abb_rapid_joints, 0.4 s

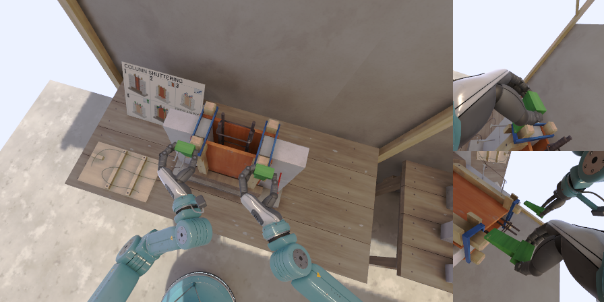R joints 96 39 -77 108 34 -38 -26, 621 -59 575, 99 0 -17, 0 100 1, 43, tips 15 16 124, 21 75 125, 5 75 126. L joints 60 0 -36 102 -45 -102 125, 621 167 575, 99 0 -17, 0 -100 -1, 44, tips 15 -14 124, 20 -72 125, 4 -73 125. Torso joints 335. Base. Camera 423 -6 1203, 35 9 -93, 30 -95 2
T_ROB_R: MoveAbsJ [95.7,38.6,-76.6,107.9,34.2,-38.1,-25.6], vmax, fine, tool0;
T_ROB_R: g_MoveTo 43.5;
T_ROB_R: Set_thumb [15.0,16.2,124.5];
T_ROB_R: Set_index [21.2,74.6,125.3];
T_ROB_R: Set_middle [4.6,74.9,125.8];
T_ROB_L: MoveAbsJ [59.8,0.5,-35.9,101.5,-45.1,-101.5,125.2], vmax, fine, tool0;
T_ROB_L: g_MoveTo 43.6;
T_ROB_L: Set_thumb [15.0,-14.2,124.5];
T_ROB_L: Set_index [20.4,-72.4,125.4];
T_ROB_L: Set_middle [3.5,-73.1,125.4];
Set_torso [335.2];
Set_base [0.0,0.0,0.0];

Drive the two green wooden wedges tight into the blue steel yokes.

T_ROB_R: MoveAbsJ [95.2,36.1,-78.4,99.8,35.2,-31.8,-29.0], vmax, fine, tool0;
T_ROB_R: g_MoveTo 28.6;
T_ROB_R: Set_thumb [17.9,54.2,112.5];
T_ROB_R: Set_index [20.3,49.8,118.4];
T_ROB_R: Set_middle [4.3,59.2,121.4];
T_ROB_L: MoveAbsJ [60.9,-0.1,-35.1,93.5,-44.3,-96.3,129.7], vmax, fine, tool0;
T_ROB_L: g_MoveTo 28.7;
T_ROB_L: Set_thumb [17.8,-54.0,112.5];
T_ROB_L: Set_index [20.1,-46.9,117.7];
T_ROB_L: Set_middle [4.2,-59.0,121.2];
